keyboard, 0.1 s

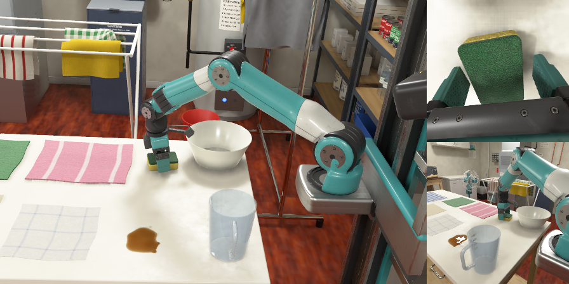R -108 869 1427, 13 99 3, 23 0 -97, 94. Camera 892, 3 48 87, 100 -7 0

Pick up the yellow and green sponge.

> x40
